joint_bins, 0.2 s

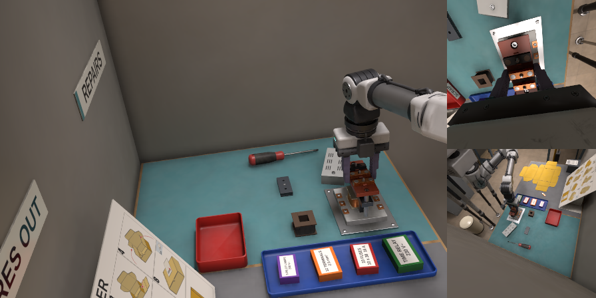R joints -57 111 85 135 -108 -78 -167, 566 -79 101, 0 0 -100, -100 0 0, 49. Torso joints 624. Base. Camera 846 821 785, 2 -85 -53, -99 6 -13

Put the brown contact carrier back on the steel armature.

129 127 131 129 131 129 127 99 128 128 128 128
